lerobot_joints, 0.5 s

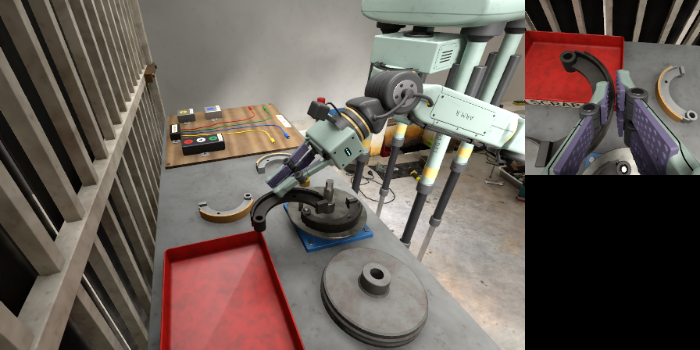R joints -87 91 68 113 94 57 -16, 787 178 141, 79 -20 -58, -24 -97 1, 7. Torso joints 577. Base. Camera 1025 495 427, -44 -70 -55, -83 55 -3
{"j1.pos": -86.5, "j2.pos": 90.7, "j3.pos": 67.7, "j4.pos": 112.9, "j5.pos": 93.8, "j6.pos": 56.9, "j7.pos": -16.2, "grip.pos": 6, "t1.pos": 576.8, "forward.pos": 0.0, "left.pos": 0.0, "turn_left.pos": 0.0}

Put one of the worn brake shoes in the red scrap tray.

{"j1.pos": -73.7, "j2.pos": 90.2, "j3.pos": 72.0, "j4.pos": 90.3, "j5.pos": 95.7, "j6.pos": 53.2, "j7.pos": -7.4, "grip.pos": 0, "t1.pos": 576.8, "forward.pos": 0.0, "left.pos": -0.2, "turn_left.pos": 0.0}
